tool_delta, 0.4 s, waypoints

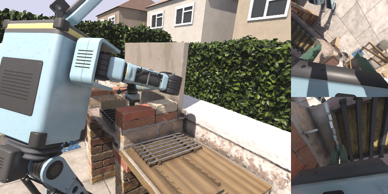R -69 387 1065, 0 100 0, -52 0 86, 6. L -563 106 1220, 0 100 0, -91 0 41, 110. Base. Camera 506, 1 26 97, 100 -5 0

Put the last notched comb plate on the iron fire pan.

R500500509500500500494 L500500500
